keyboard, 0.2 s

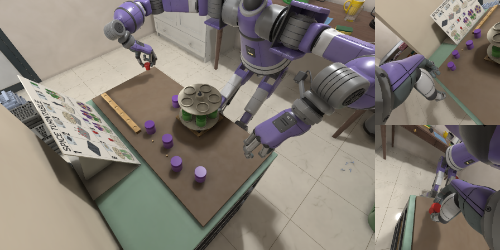R -224 572 854, 0 100 0, 96 0 27, 27, tips 15 24 124, 23 66 125, 7 67 125, -10 43 56. L 185 449 269, -1 100 0, 94 1 35, 50, tips 15 -14 125, 24 -79 126, 7 -80 126, -10 -41 66. Base. Camera 652, -2 79 62, 100 3 0

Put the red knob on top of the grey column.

R> d3 r43 s5 e3 x15
